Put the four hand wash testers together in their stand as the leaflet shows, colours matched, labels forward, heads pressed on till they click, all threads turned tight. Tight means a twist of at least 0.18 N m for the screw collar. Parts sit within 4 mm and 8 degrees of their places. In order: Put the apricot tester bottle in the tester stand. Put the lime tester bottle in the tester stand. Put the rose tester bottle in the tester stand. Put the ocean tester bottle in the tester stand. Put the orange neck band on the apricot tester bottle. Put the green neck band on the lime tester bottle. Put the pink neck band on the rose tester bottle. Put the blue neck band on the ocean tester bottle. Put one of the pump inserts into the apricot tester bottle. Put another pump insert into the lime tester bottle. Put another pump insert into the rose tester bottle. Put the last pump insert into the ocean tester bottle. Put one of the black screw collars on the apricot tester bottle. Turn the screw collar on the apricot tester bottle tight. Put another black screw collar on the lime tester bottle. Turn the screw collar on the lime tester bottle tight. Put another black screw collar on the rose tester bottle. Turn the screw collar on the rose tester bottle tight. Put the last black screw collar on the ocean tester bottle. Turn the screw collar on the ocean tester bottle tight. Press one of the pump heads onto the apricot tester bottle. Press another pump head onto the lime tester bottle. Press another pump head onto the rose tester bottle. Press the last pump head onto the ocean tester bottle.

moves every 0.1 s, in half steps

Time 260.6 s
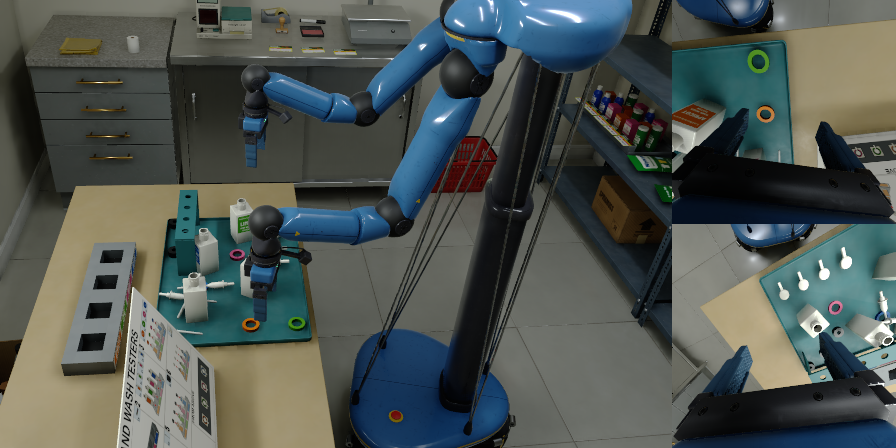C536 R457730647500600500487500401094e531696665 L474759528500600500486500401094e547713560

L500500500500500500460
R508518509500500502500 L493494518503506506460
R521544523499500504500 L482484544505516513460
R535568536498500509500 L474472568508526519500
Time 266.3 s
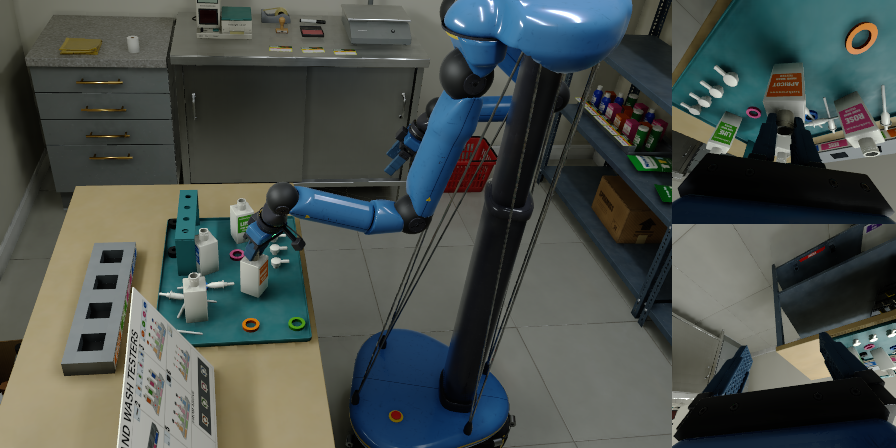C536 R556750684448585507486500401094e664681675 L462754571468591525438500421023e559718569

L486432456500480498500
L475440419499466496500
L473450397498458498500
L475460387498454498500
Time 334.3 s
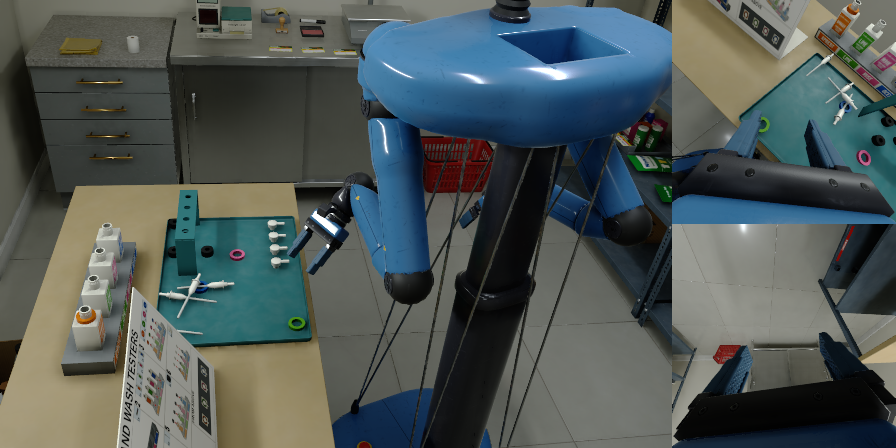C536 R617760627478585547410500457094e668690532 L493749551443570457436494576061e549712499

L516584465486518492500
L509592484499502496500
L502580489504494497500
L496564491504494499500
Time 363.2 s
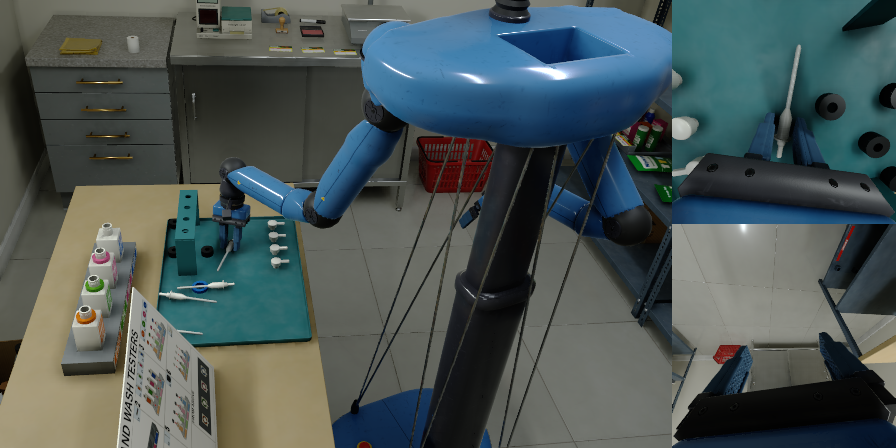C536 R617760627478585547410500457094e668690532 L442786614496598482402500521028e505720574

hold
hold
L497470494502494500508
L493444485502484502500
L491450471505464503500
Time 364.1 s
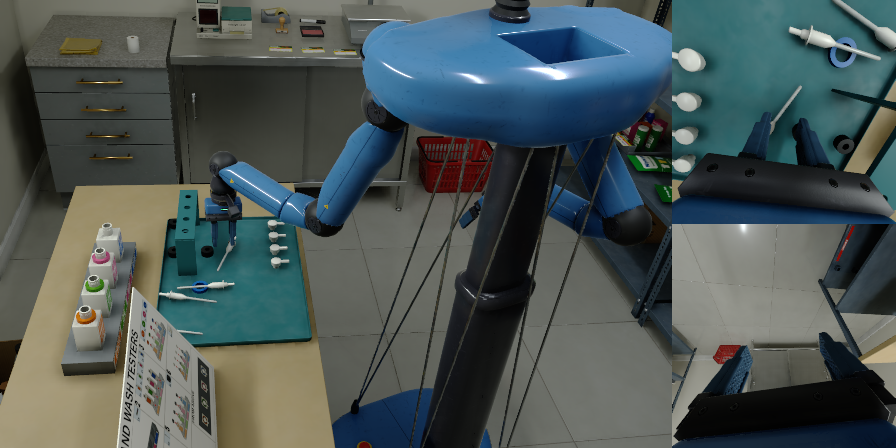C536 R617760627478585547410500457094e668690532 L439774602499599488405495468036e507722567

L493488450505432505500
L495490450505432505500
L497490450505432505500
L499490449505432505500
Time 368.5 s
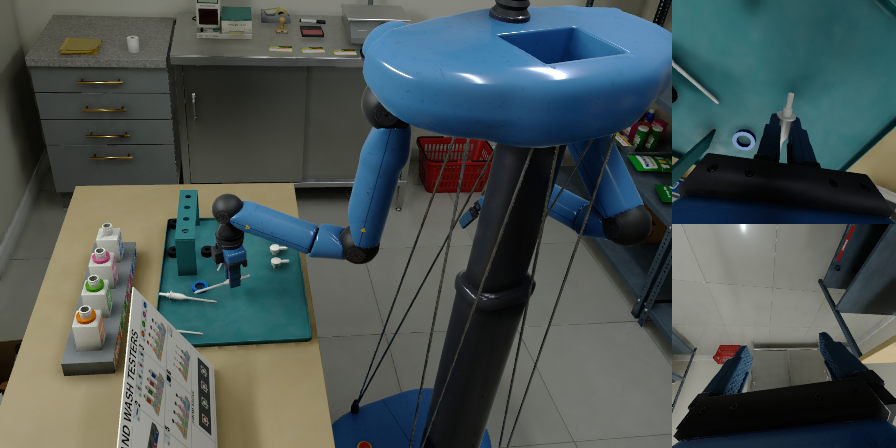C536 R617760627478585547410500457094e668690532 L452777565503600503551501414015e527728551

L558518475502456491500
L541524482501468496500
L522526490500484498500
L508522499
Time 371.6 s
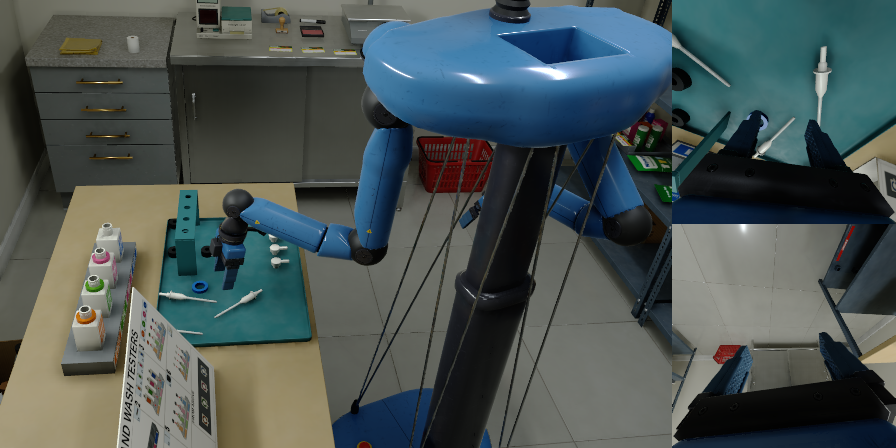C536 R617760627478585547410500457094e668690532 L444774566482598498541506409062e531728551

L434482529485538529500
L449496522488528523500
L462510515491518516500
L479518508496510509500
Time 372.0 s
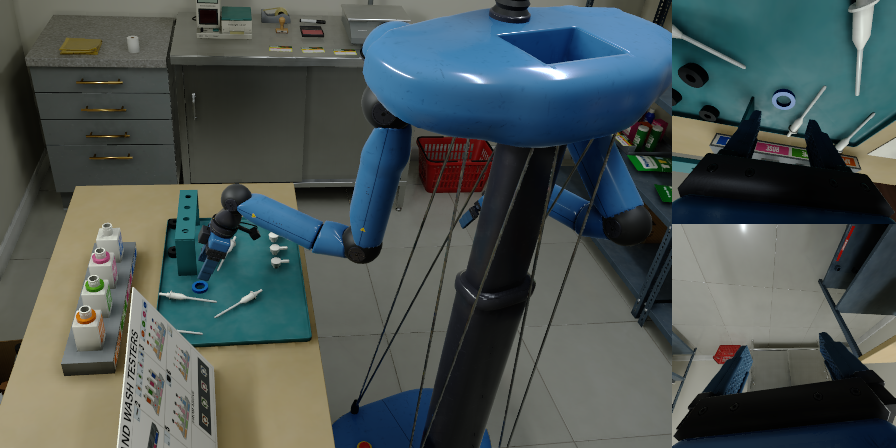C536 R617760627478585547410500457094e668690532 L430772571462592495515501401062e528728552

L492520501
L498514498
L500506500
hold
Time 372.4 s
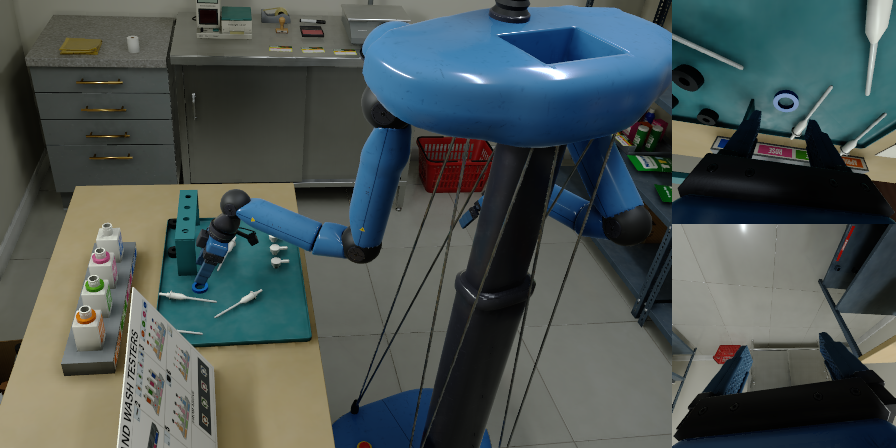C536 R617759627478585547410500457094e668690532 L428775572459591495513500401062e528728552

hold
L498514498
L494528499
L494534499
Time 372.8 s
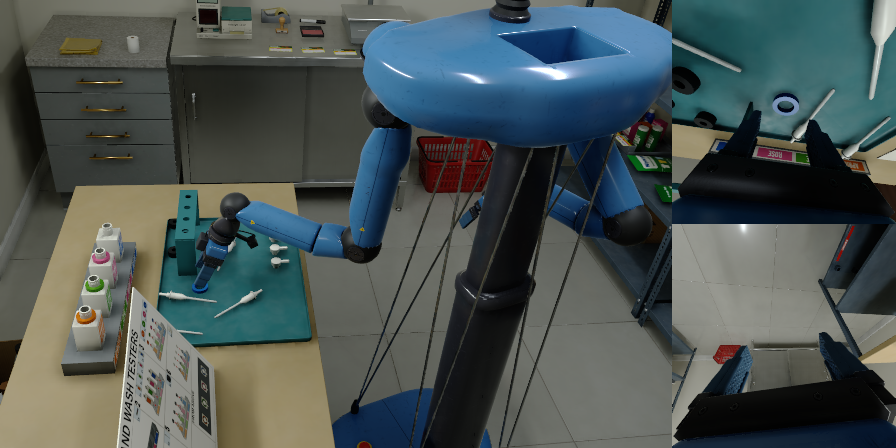C536 R617760627478585547410500457094e668690532 L428778572459591495513500401062e528728552

L493534497
L494530499
L496524499
L498516498
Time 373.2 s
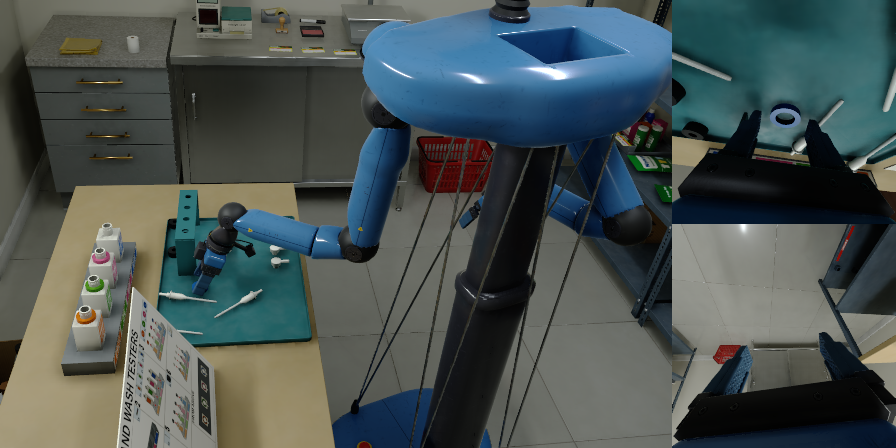C536 R617759627478585547410500457094e668690532 L426785572459591495513500401062e527728552

L498510500
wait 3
L500500500500500500460
L500500500500500500460
L500498500500500500460
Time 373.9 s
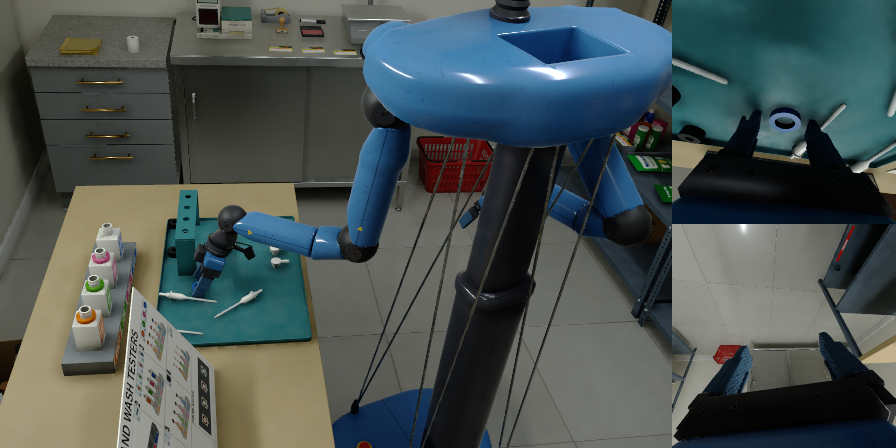C536 R617760627478585547410500457094e668690532 L426787572459591495513500401062e527728552

hold
hold
L500500500500500500460
L500500500500500500490
L500500500500500500490
L500500500500500500490
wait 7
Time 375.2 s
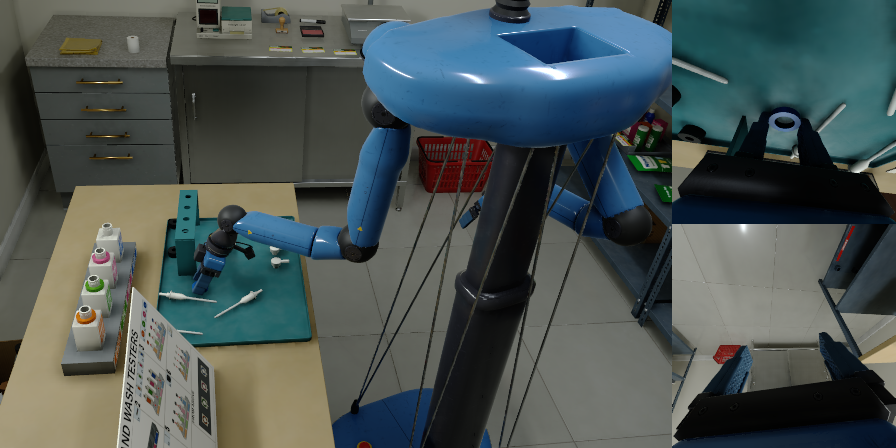C536 R617760627478585547410500457094e668690532 L426787572459591495513500401041e527728552

L498470500
L494438499500500498500
L477422496497500494500
L458418494494500489500
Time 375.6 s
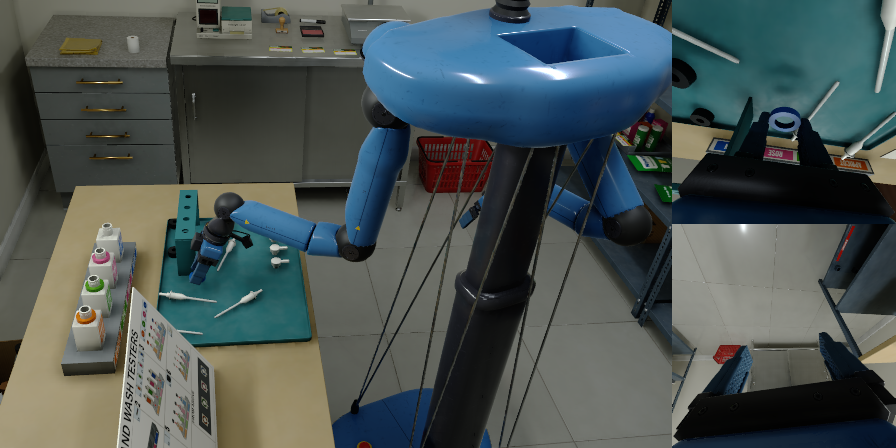C536 R617760627478585547410500457094e668690532 L424775571461592494512499401041e523728553

L434424494494500489500
L413434500495504493500
L403446514497510494500
L402456529501516496500
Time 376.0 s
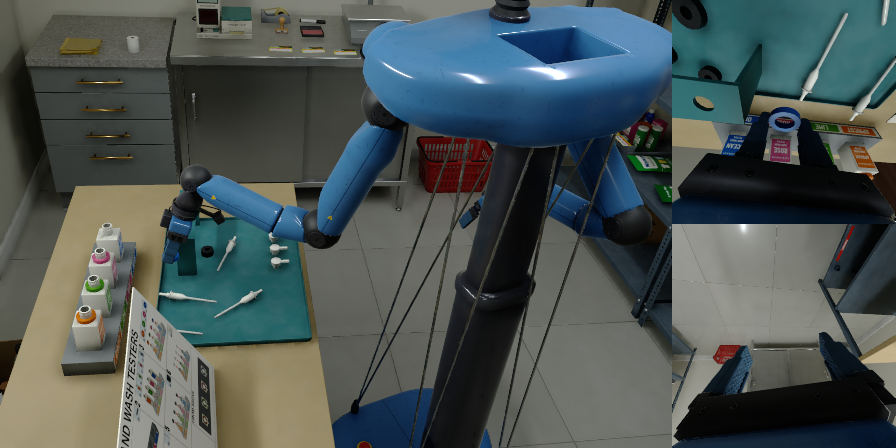C536 R617759627478585547410500457094e668690532 L406761572467594492509495401041e502722558

L402462541504518497500
L401466545504518497500
L401466547502518502500
L405462544503516506500
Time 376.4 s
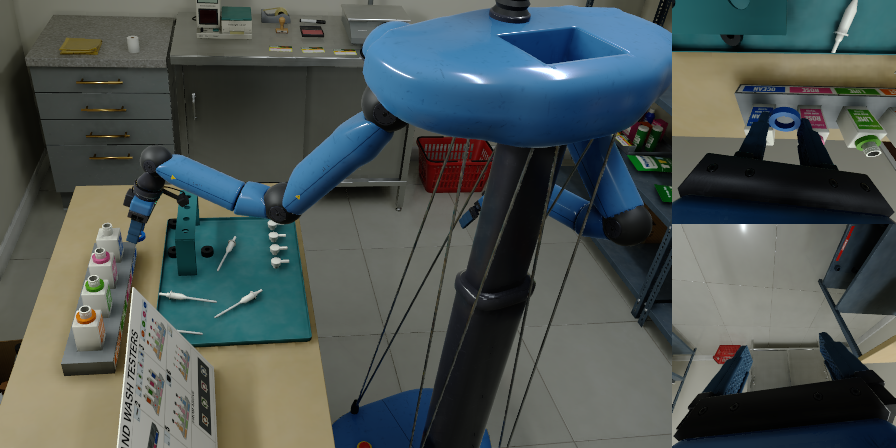C536 R617759627478585547410500457094e668690532 L384753582468595498495496400041e479709564

L414462540505512507500
L423468535506510511500
L442484527504506511500
L461502521504504509500
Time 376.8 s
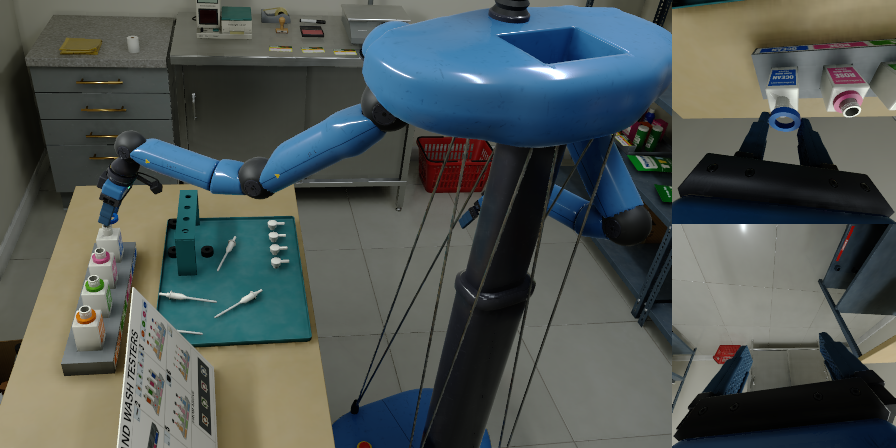C536 R617760627478585547410500457094e668690532 L367747589462593504488499401041e467696567

L480514512
L494520503
L500514500
L502506500
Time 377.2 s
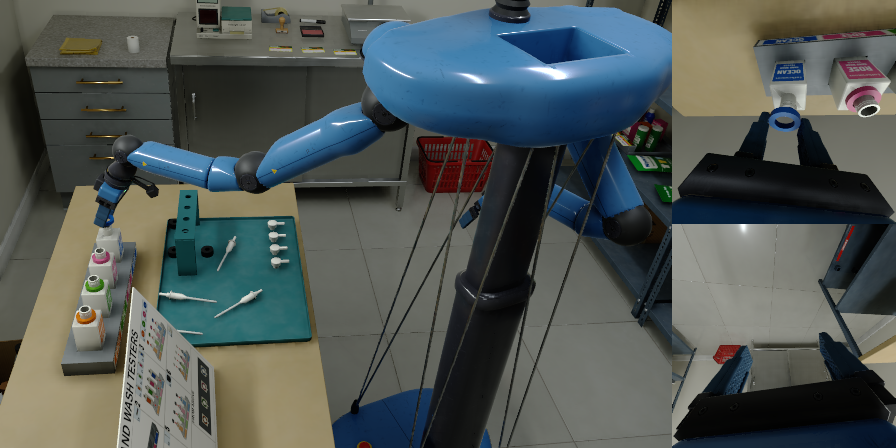C536 R617760627478585547410500457094e668690532 L364750591460592505487500401041e465694568

hold
L500500500
hold
L500500500
hold
L504502497
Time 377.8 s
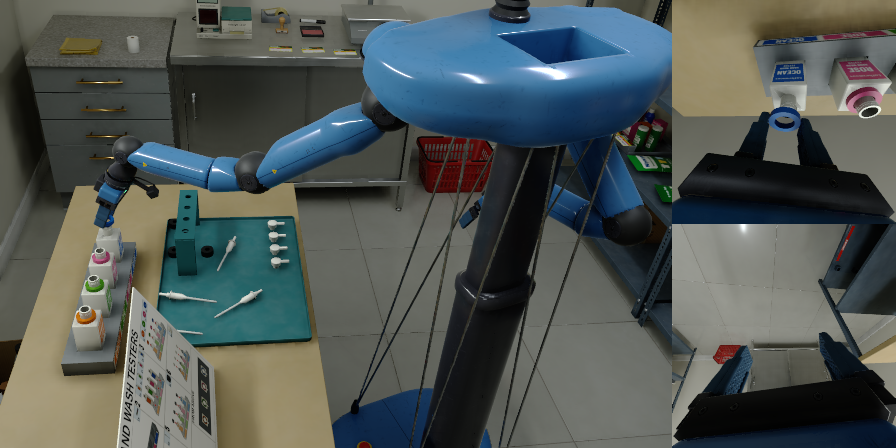C536 R617760627478585547410500457094e668690532 L364750591460592505487500401041e465694568

L505506495
L503508495
L502510498
L500510500
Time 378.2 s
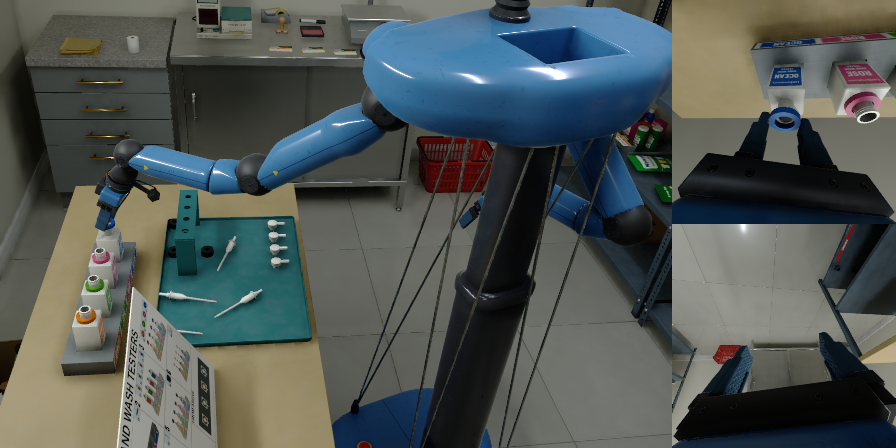C536 R617759627478585547410500457094e668690532 L365752590460592505487500401041e466695567

L500510500
L500510500
L502510500
L500508500
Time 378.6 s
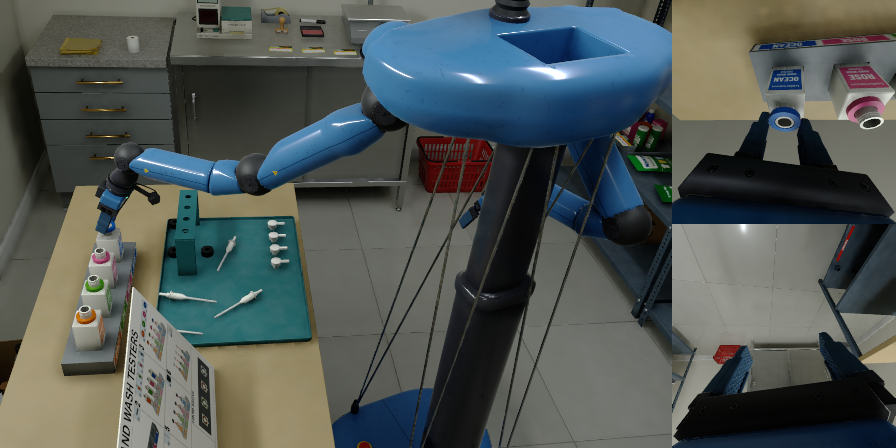C536 R617760627478585547410500457094e668690532 L365754590460592505487500401041e466695567

L500510500
L500508500
L500508500
L500510500
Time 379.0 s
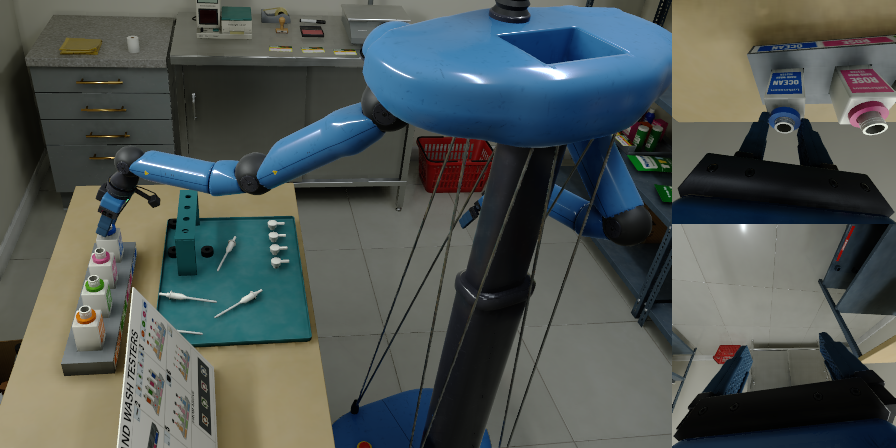C536 R617760627478585547410500457094e668690532 L365756590460592505487500401041e465694567

L500510500
L500508500
L500508500
hold
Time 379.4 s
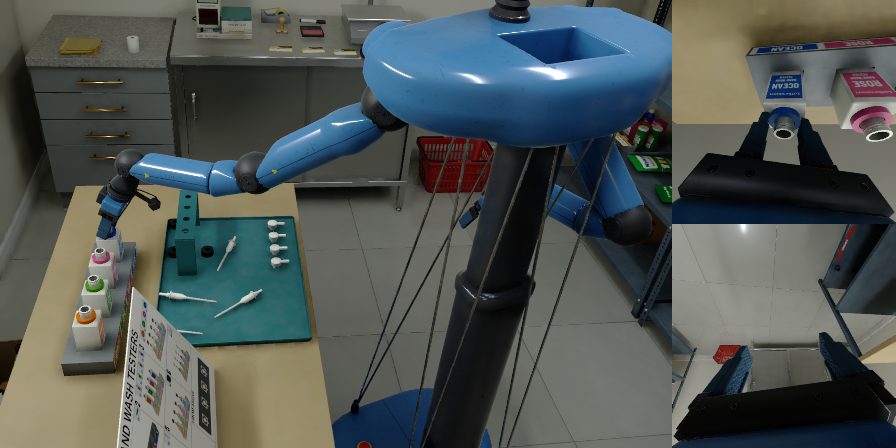C536 R617760627478585547410500457094e668690532 L365759590460592505487500401041e465694567

hold
L500502500
hold
hold
L500502500500500500513
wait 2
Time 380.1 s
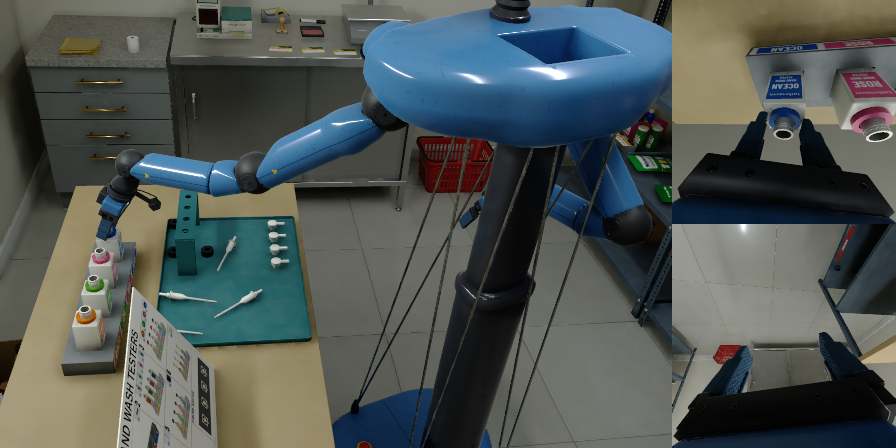C536 R617760627478585547410500457094e668690532 L365759590460591505487500401053e465694567

hold
hold
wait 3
L500484500
L500468500
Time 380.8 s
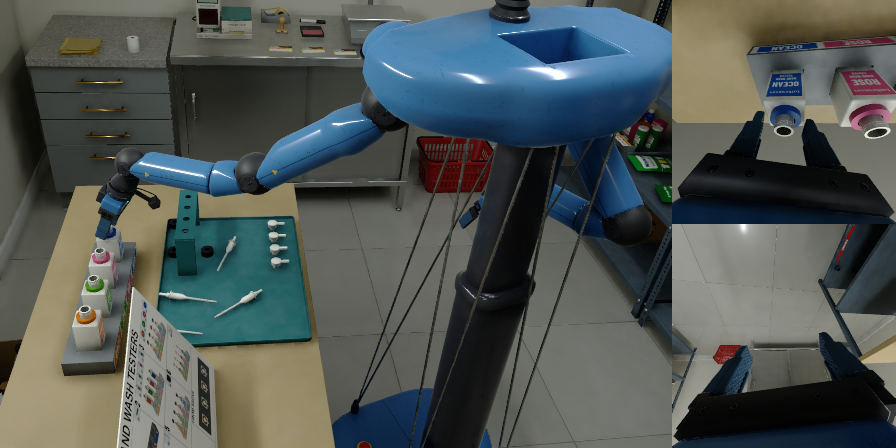C536 R617760627478585547410500457094e668690532 L365756590460591505487500401054e465694567

L503460493500500498500
L509462482497498496500
L516474465497496493500
L523490449496494489500
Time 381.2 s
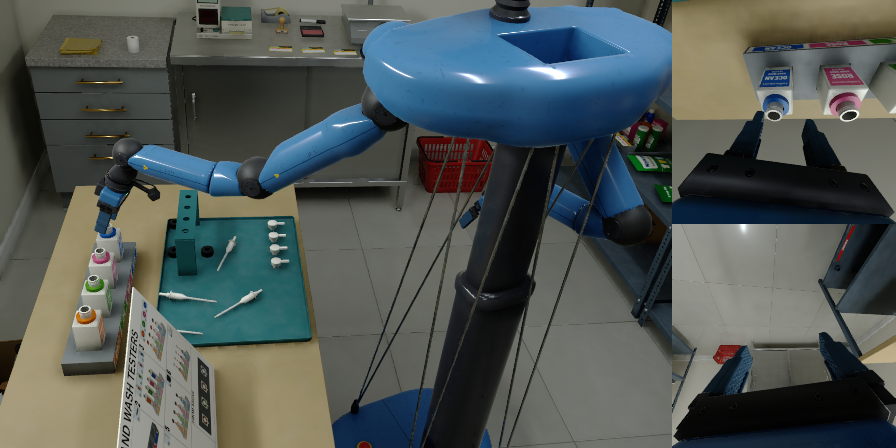C536 R617760627478585547410500457094e668690532 L367750586463593503488499401054e467696566

L528500432493494487500
L536506420493492485500
L546512410496492478500
L555518404499494474500
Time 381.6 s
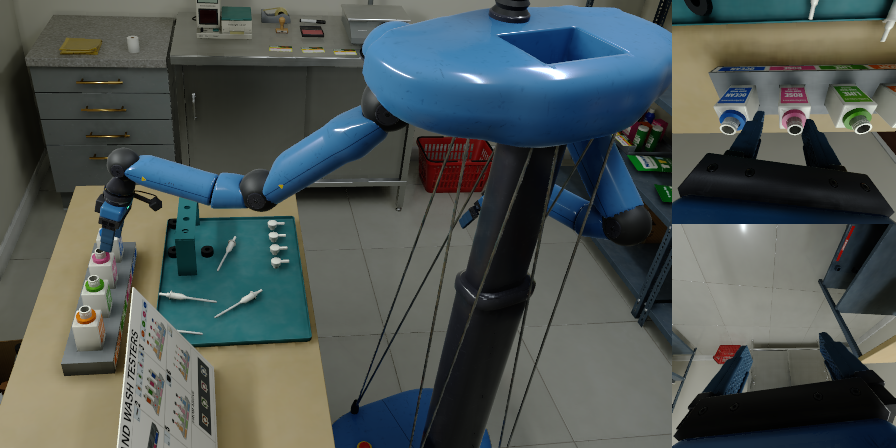C536 R617760627478585547410500457094e668690532 L375751568475597498493496400054e469700559

L561528403501494471500
L564536405503494471500
L562540405505494473500
L558538406503492475500
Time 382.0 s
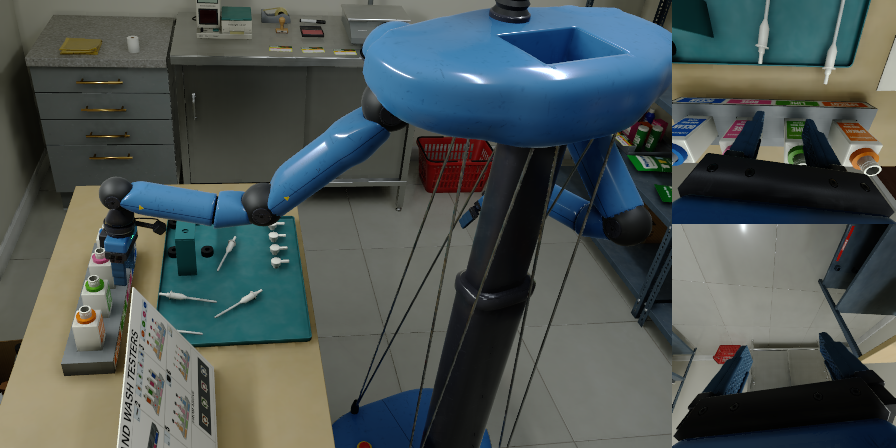C536 R617760627478585547410500457094e668690532 L388759547495600500497499400054e471703549

L551532413502490477500
L545528423501490482500
L531534445500494488500
L519540470499496492500
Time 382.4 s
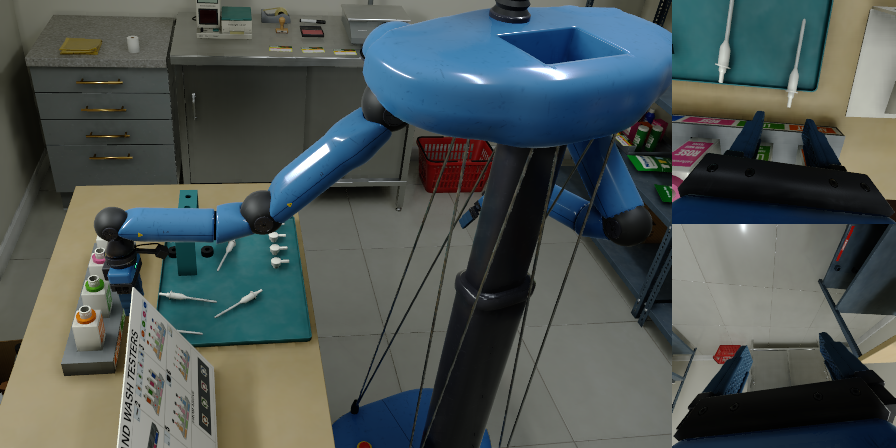C536 R617759627478585547410500457094e668690532 L398766530509600501504501400054e471703541

L510534488
L504524497
L500512500
L500504500
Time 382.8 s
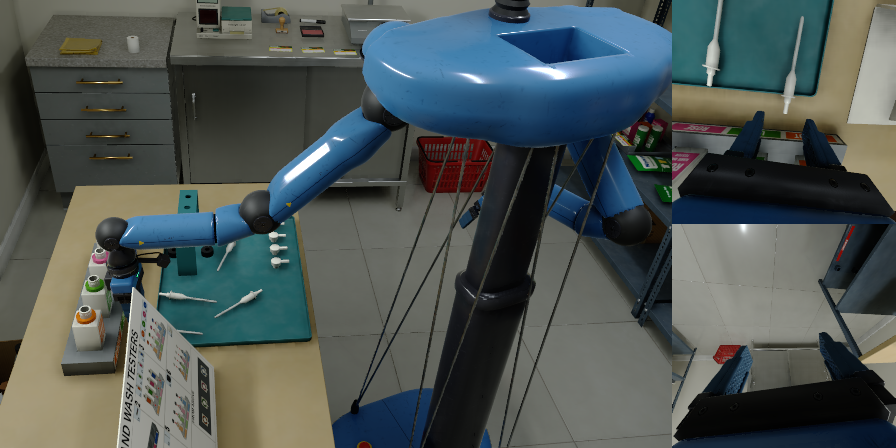C536 R617760627478585547410500457094e668690532 L399772529511599500505500400054e471702540

hold
L500500500
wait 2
L500512500500500500474
L502526500
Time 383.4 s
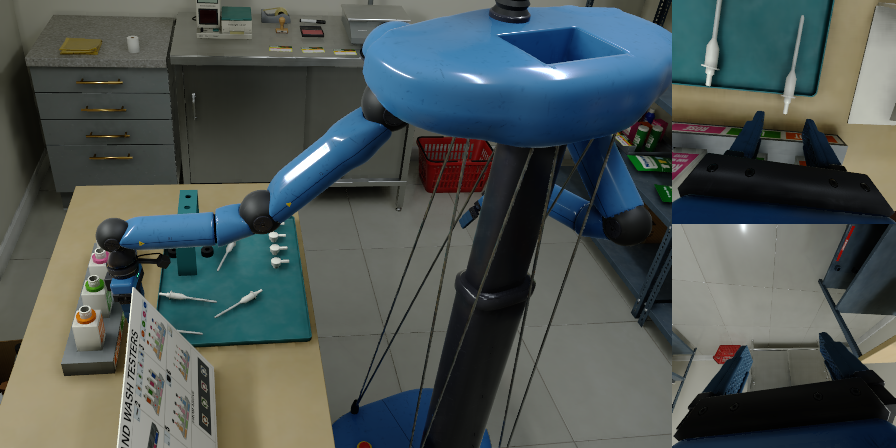C536 R617760627478585547410500457094e668690532 L399773529511599500505500400054e471702540

L502532498
L502534498500498502500
L502530498
L502524500
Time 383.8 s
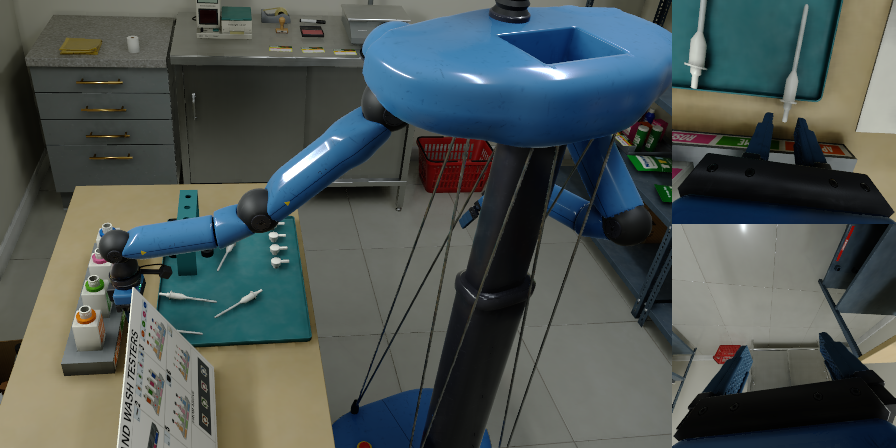C536 R617759627478585547410500457094e668690532 L400781528510599501505500400028e470701540

L500514500
L500508500
hold
hold
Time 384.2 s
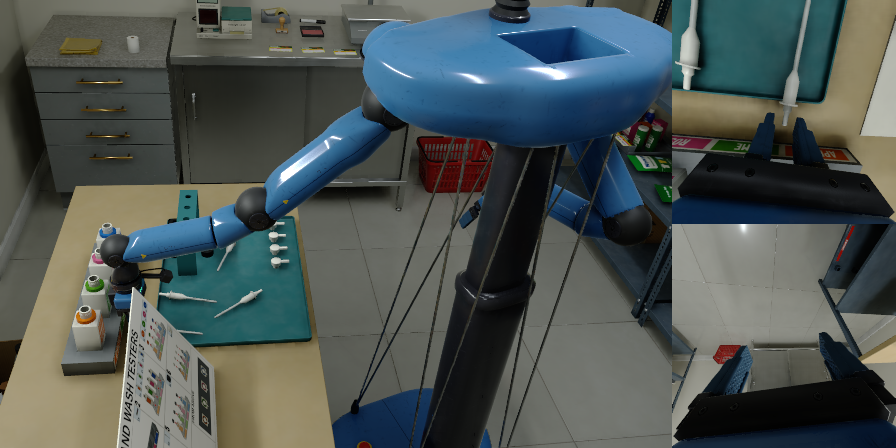C536 R617760627478585547410500457094e668690532 L400783528510599501505500400028e469700540

L500500500
hold
L500500500500500500472
hold
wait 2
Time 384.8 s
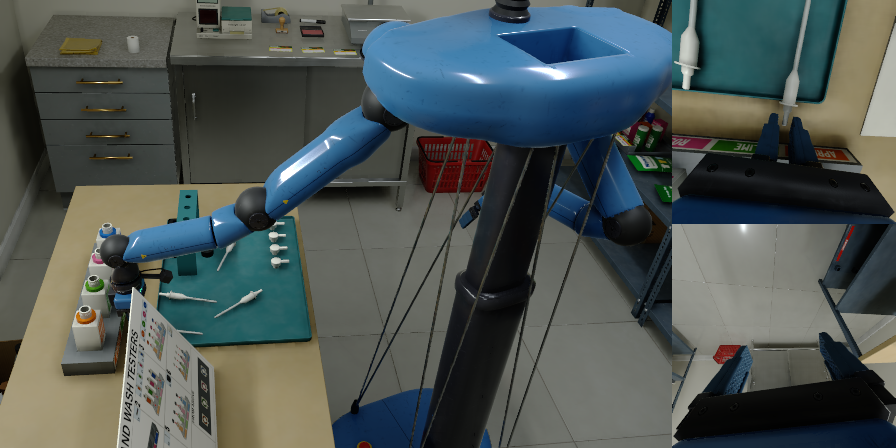C536 R617760627478585547410500457094e668690532 L400783528510599501505500400018e469700540

hold
hold
hold
hold
L498468498
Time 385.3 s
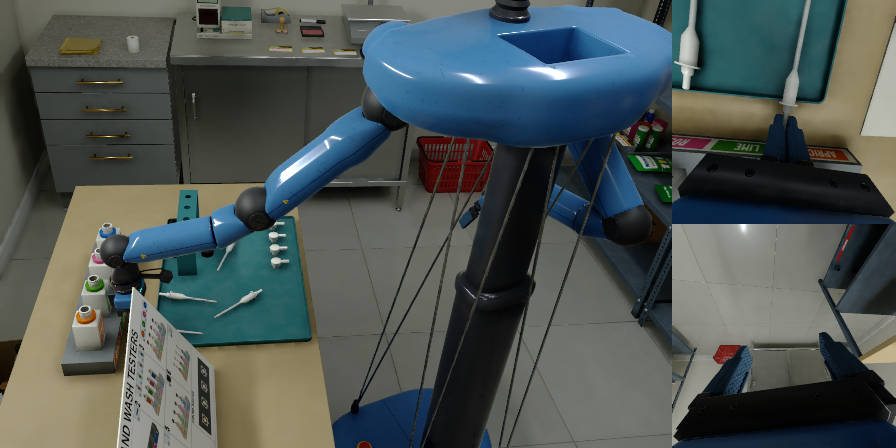C536 R617760627478585547410500457094e668690532 L400783528510599501505500400006e469700540

L493436495499500504500
L481422487487496517500
L469422477477492531500
L456420472470488544500
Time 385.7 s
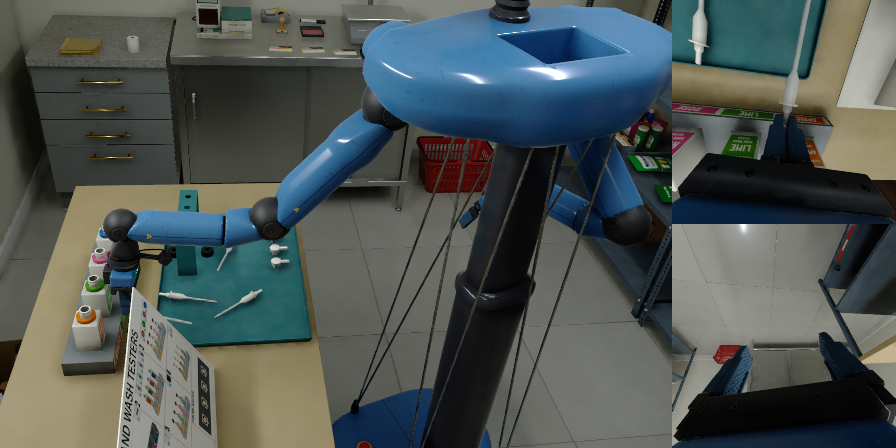C536 R617759627478585547410500457094e668690532 L395767525497600492509492401006e476707542

L449418467467484551500
L451412468468480555500
L453406468470478556500
L458400471473478560500
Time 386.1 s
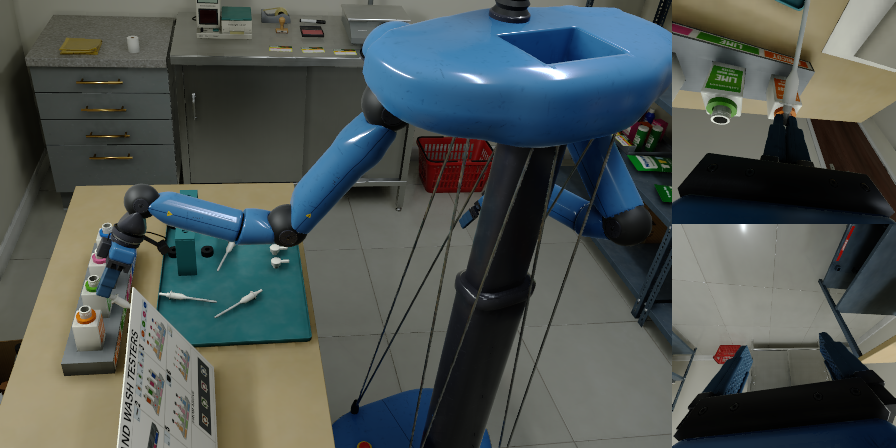C536 R617760627478585547410500457094e668690532 L383745517458583463533476409006e485714545

L463396474477480561500
L469394477481482563500
L472394481484484564500
L479402484487486561500
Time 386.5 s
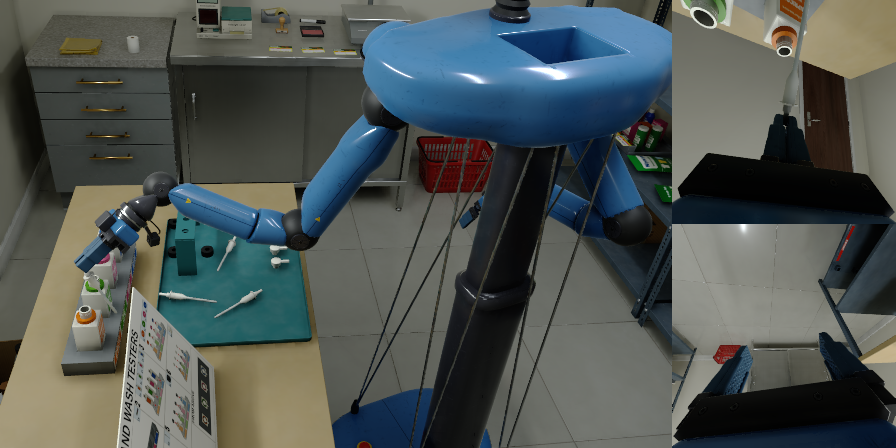C536 R617760627478585547410500457094e668690532 L377722513432550447554486417006e492718548

L484412489490490555500
L489440494494494544500
L493470497496498531500
L496498501497500517500
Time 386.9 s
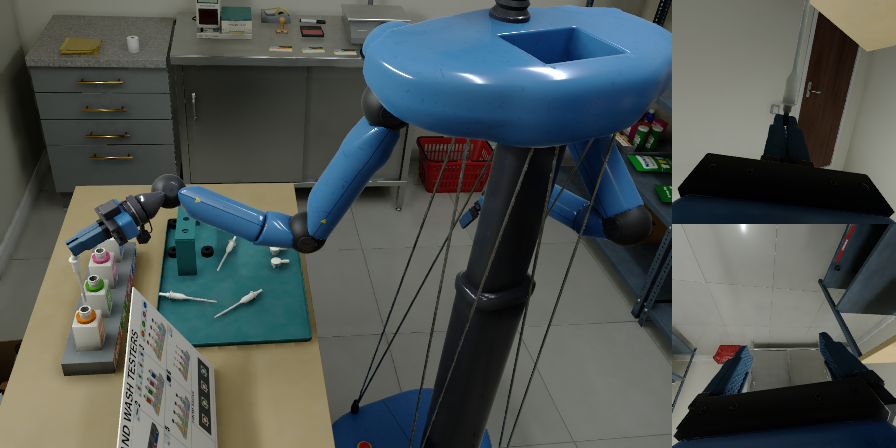C536 R617760627478585547410500457094e668690532 L375712511423527442560500420006e496720548

L498512500
L500512500
L500508500
hold
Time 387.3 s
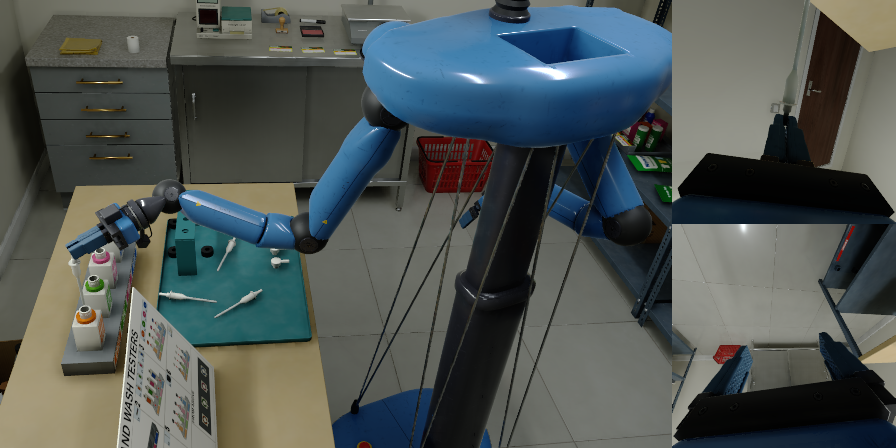C536 R617760627478585547410500457094e668690532 L375714511423526442560500420006e497720548

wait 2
L502502498
L501506496
hold
L500508500
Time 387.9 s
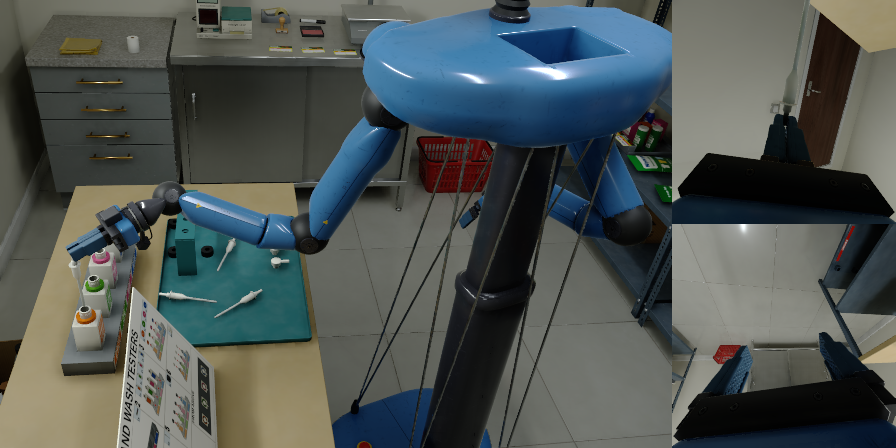C536 R617760627478585547410500457094e668690532 L375715511423526442560500420006e497721548

L500526500
L500548500
L500560500
L500562500
